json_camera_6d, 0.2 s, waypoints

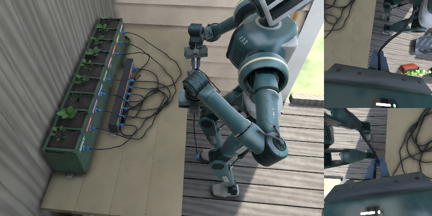R 176 -202 1468, 6 82 56, -99 13 -7, 12. L 125 14 1053, 11 43 89, 99 7 -15, 4. Base. Camera 1961, -1 -65 -76
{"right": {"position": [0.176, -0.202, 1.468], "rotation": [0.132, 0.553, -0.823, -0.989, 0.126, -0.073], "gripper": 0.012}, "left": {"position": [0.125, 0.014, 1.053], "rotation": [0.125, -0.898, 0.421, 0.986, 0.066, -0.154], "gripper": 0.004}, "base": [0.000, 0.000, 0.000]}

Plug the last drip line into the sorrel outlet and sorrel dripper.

{"right": {"position": [0.174, -0.202, 1.469], "rotation": [0.131, 0.552, -0.823, -0.989, 0.129, -0.070], "gripper": 0.000}, "left": {"position": [0.123, 0.014, 1.053], "rotation": [0.125, -0.899, 0.421, 0.986, 0.063, -0.157], "gripper": 0.000}, "base": [0.048, 0.000, -0.002]}
